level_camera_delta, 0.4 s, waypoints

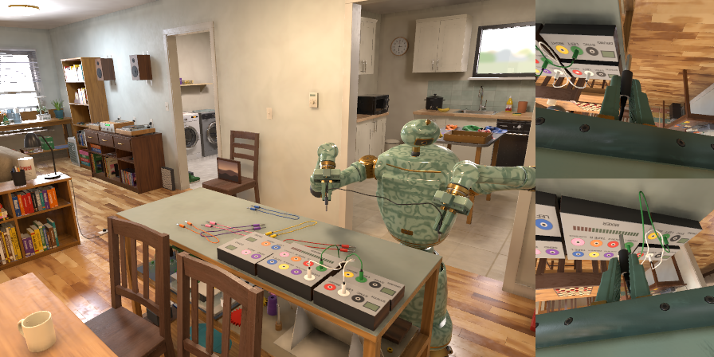R 231 509 1429, -10 81 -58, 98 -2 -20, 13. L 563 519 1123, -48 82 -32, 55 0 -83, 12. Base. Camera 758, -1 28 96, 100 3 0

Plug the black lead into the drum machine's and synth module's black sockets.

R500500500499500501487 L500500500500501500488 B503504495
